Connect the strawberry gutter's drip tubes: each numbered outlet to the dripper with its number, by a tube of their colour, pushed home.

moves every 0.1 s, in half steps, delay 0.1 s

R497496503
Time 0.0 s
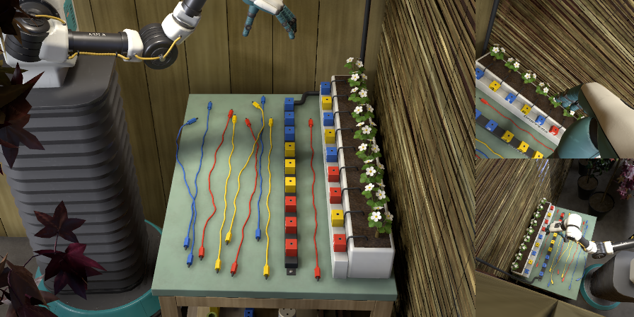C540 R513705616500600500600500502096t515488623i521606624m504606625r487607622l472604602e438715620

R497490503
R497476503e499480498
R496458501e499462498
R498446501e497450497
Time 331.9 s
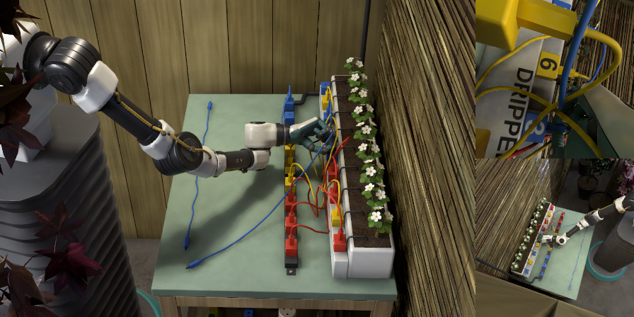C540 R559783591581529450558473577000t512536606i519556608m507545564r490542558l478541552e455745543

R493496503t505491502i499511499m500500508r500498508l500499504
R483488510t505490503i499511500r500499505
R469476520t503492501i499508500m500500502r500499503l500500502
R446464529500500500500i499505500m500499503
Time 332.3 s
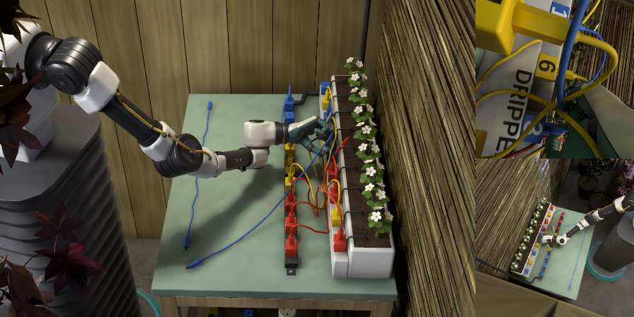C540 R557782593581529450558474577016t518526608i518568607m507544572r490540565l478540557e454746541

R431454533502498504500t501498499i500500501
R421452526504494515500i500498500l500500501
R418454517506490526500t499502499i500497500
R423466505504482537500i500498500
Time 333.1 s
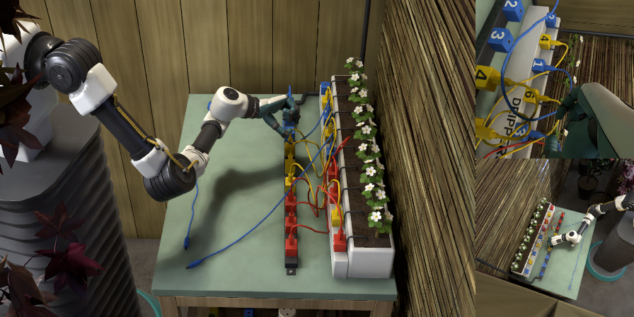C540 R528772600572562469543495590013t518527607i517566608m507543574r490540566l479539560e454744519

R421506516485456543500
R417514511482456541500
R416520505480456540500
R416526495477456540500
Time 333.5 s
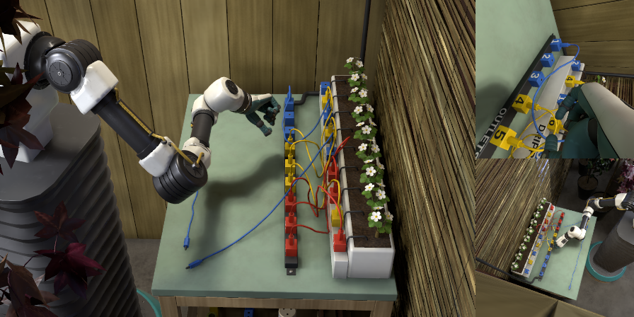C540 R512776602560577481512515598013t518528607i517566608m507543574r490540566l479539560e461734511

R417532487476456539500
R418536475474456538500
R420540464473458540500
R424542452471460538500
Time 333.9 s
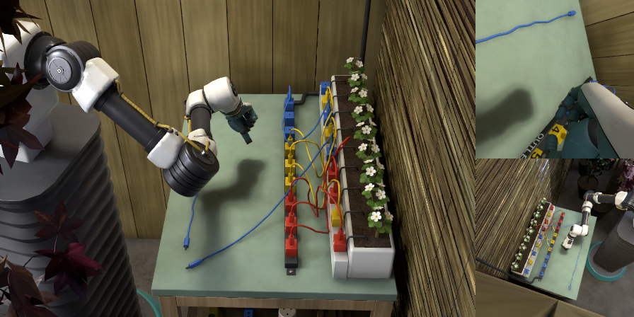C540 R495783597545588482476531592013t518528607i517566608m507543574r490540566l479539560e469723507

R429544441470462540500
R433546427470464543500
R440544418471468546500
R448540406472472548500
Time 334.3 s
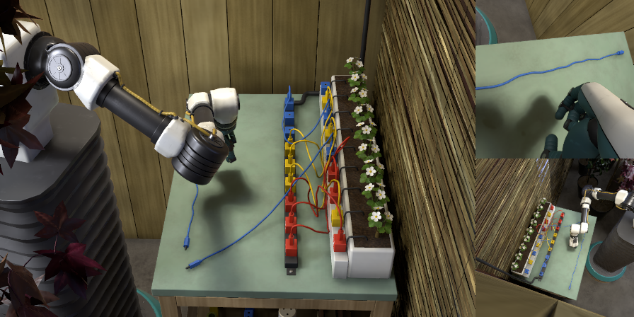C540 R480793583525593473445537575013t518528607i517566608m507543574r490540566l479539560e474712505

R455536399473476550500
R466530391476484552500
R474522390479492551500
R486512408484498545500
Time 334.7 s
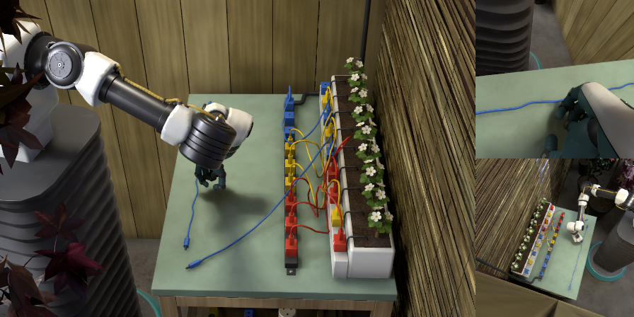C540 R471799561497591460424524561013t518528607i517566608m507543574r490540566l479539560e478703506

R493504432490502532500
R498500464495504518500
R500498486497502508500
hold
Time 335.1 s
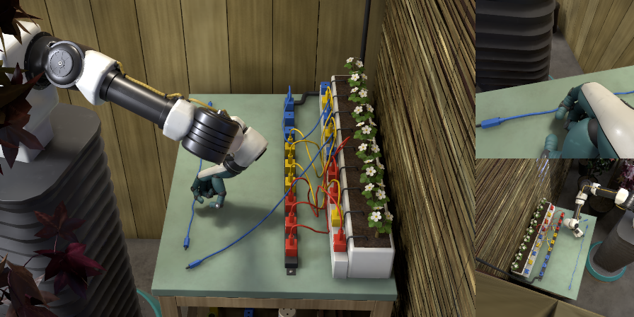C540 R469800552483588456421515560013t518528607i517566608m507543574r490540566l479539560e478702506

hold
R500496500
hold
B500500497
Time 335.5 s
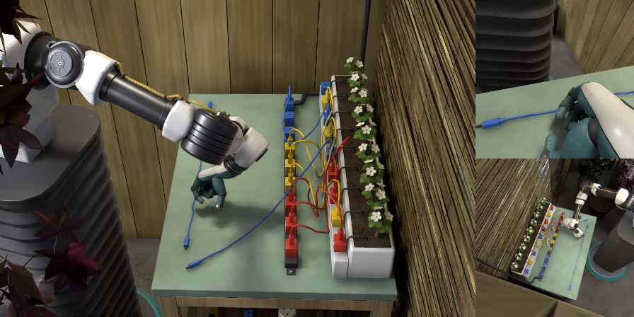C540 R469800552482588456422515560013t518528607i517566608m507543574r490540566l479539560e479702506

B500501484
B501502466
B501502451
B501502444
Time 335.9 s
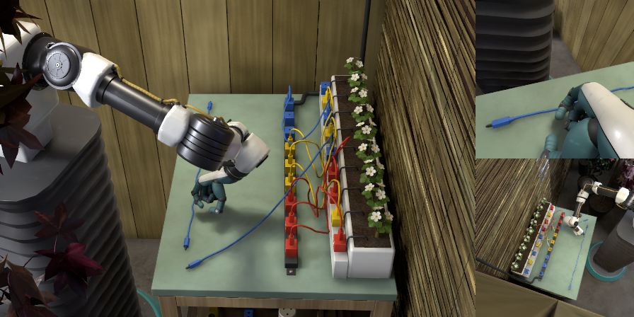C540 R469800544479588457427515566013t518528607i517566608m507543574r490540566l479539560e474702497

B501502449
B501502463
B500501482
hold
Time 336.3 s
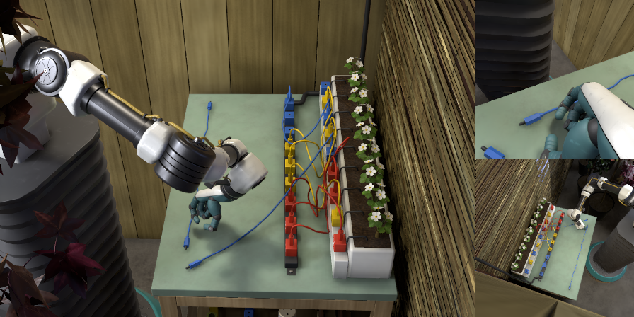C540 R467800532474588460435515574013t518528607i517566608m507543574r490540566l479539560e467702485

hold
hold
hold
hold
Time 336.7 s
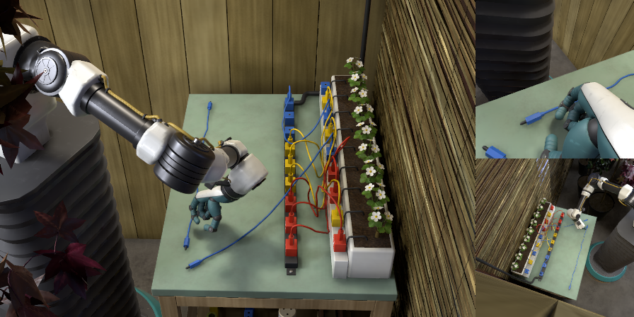C540 R467800532474588460434515574013t518528607i517566608m507543574r490540566l479539560e467702485

R499500487500504504500
R503504469500506511500
R511504439503512519500
R518500425505518524500
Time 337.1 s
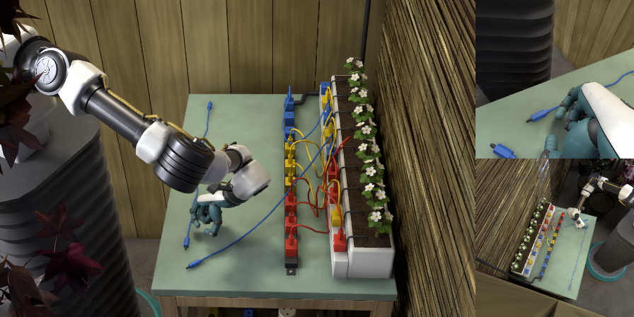C540 R467801527467586462437510577013t518528607i517566608m507543574r490540566l479539560e467702485

R520496430506518520500
R514494454507512514500
R506494476503506508500
hold
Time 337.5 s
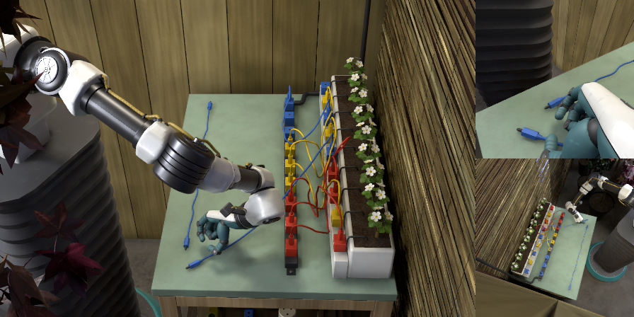C540 R470801516454583469444500583013t518528607i517566608m507543574r490540566l479539560e467701484

hold
hold
R489506495
R479516489
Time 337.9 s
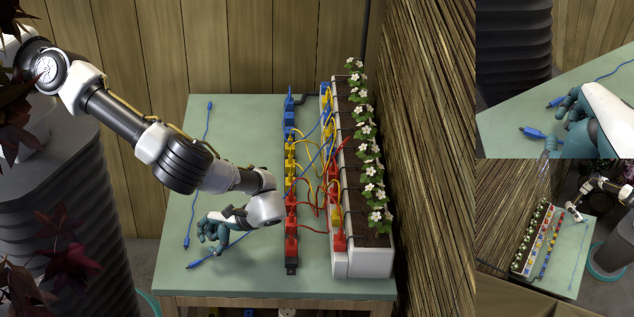C540 R470801515454583469444500583013t518528607i517566608m507543574r490540566l479539560e466702484

R468530479
R462538477
R467538481
R481532489
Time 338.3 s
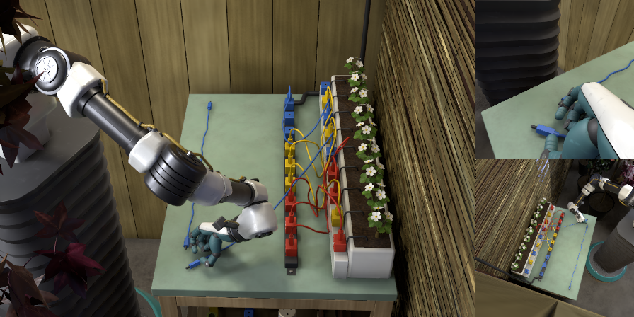C540 R463809511454583469444500583013t518528607i517566608m507543574r490540566l479539560e461708481

R493522497
R497514501
hold
R499502502
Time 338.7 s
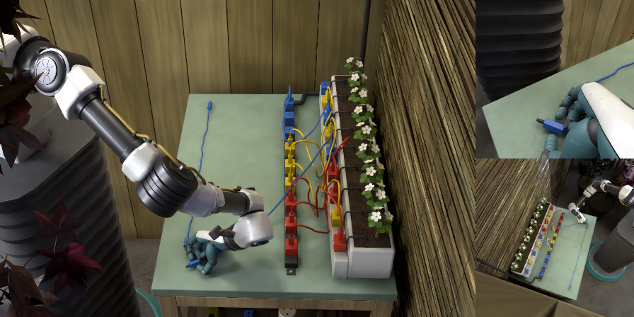C540 R463812510454583469444500583013t518528606i517566608m507543574r490540566l479539560e458713480

Rt499500500r500501500
hold
Rr500501501
Rt499505500i500495500
hold
Ri501495500
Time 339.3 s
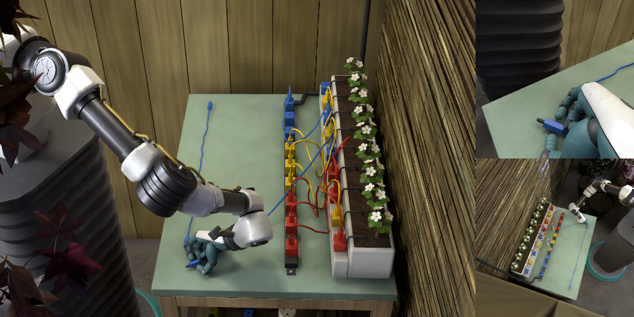C540 R463812510454583469444499583009t518530606i518564608m507543574r490540566l479539560e458713480

Ri501495500
Ri501495500
Rt500502500i500498500
Rt500503499i500495498m500500499r500501500
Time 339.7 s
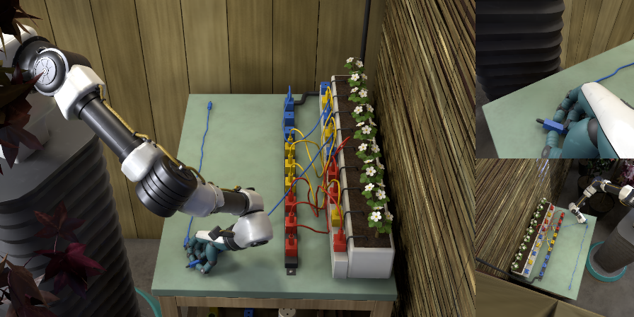C540 R463812510454583469444499583004t518532606i519559608m507543574r490540566l479539560e458713480

Rt501513494i502487493m500500497r500501498l500500498
Rt502521488i504480487r500500497
Rt503523486i505479486m500500497r500500497l501500497
R499498502m500500497r500500497
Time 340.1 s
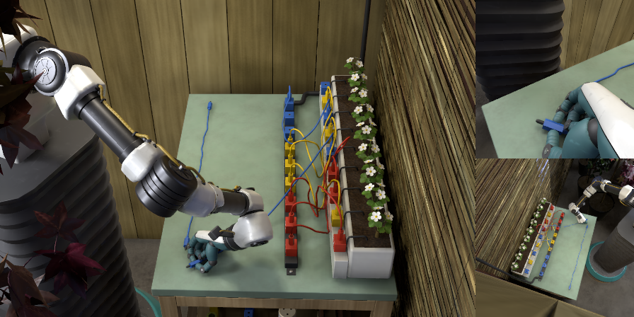C540 R463812511454583469444499583001t518534606i519556606m507543571r490540564l479539558e458713480

R500494500m500500497r500500497l501501497
R502486501m500500497r500500497
R505474504t503522486i505480486m500500497r500500497l500500498
R512462512t502519489i504483489m500500497r500501497l500500498
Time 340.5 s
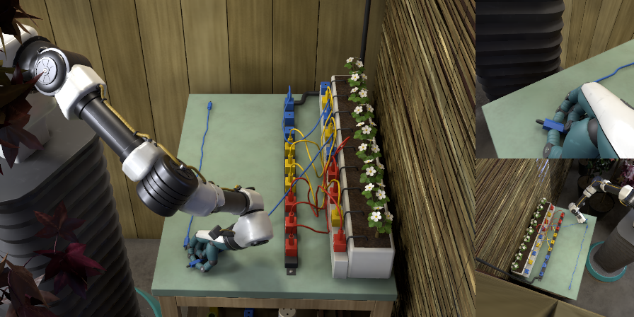C540 R463811511454583469444500583000t518535606i519556607m507543568r490540560l479540555e460710480

R523452521t502514492i503486492m500500497l500500498
R527454523t501510495i502490495m500500497r500501497l500501498
R524462519l500501498
R514476513t502511494m500501498r500501498
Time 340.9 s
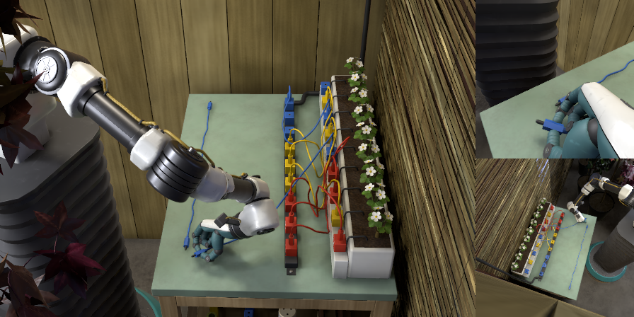C540 R468803514454583468444500583001t517534607i519556607m507543564r490541557l479540552e466702483

R506486507
Rm500501499r499502500l500501500
hold
hold
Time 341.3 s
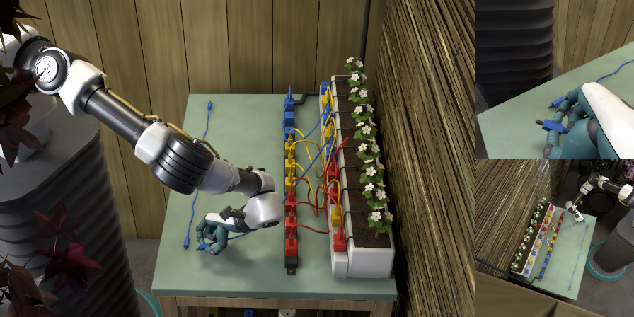C540 R469802515454583469444500583002t518534607i519556607m507545562r490543556l478541551e466701484

R492492518492498494500
R488486538481496489500
R485480563468494477500
R486478577463496471500
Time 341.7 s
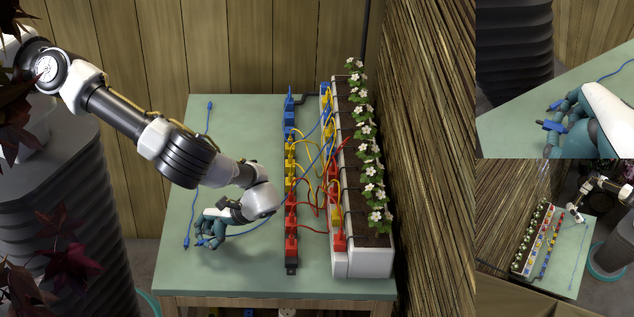C540 R468800521461582458442514580002t518534607i519556607m507545562r489543556l478542551e469697486

R491480570470498469500t502513493i502489495m500500501
R495486550478502475500t502512493i502490495
R498492523489502486500i500490495
hold
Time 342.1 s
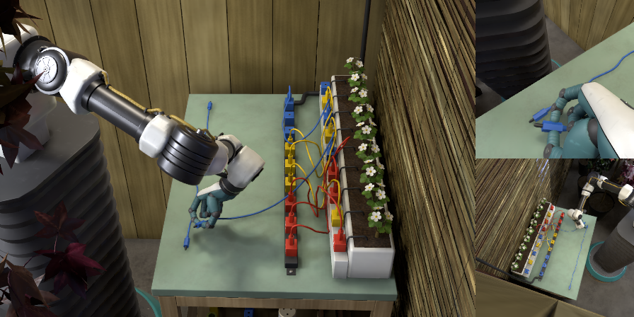C540 R467797531474579444446536576001t517534606i522556608m507545563r489543556l478542551e469699486

hold
hold
hold
hold
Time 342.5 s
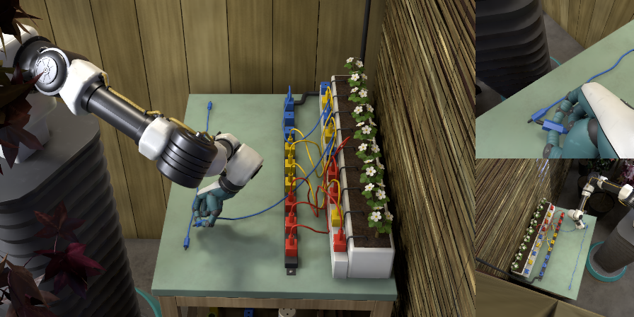C540 R467797531474579444446536576002t518534607i519556607m507545563r489543556l478542551e469699486

B502501501
B507502502
B514505505
B522508508
B530512511
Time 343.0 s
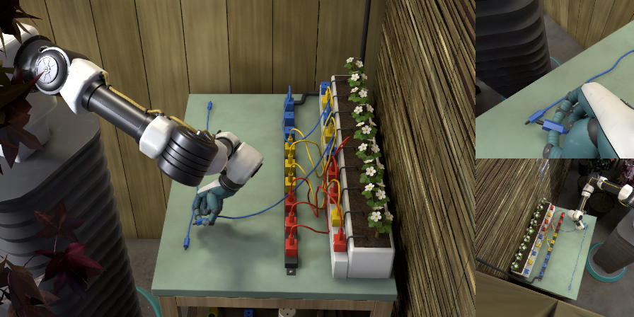C540 R468797534475579444445536576002t518534607i519556607m507545563r489543556l478542551e470700493

B536514513
B541516516
B546518518
B550519519
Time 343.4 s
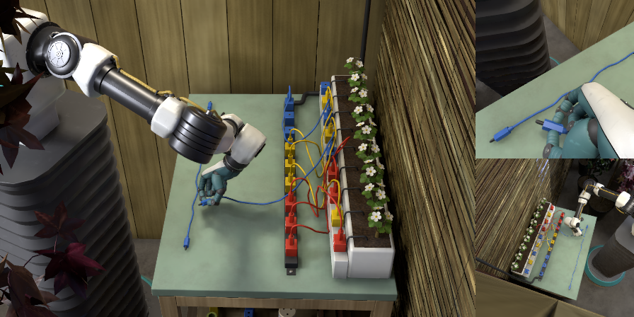C540 R471797556477579443443536573002t518534607i519556607m507545563r489543556l478542551e475699515

B553520520
B554521520
B555521520
B554521520
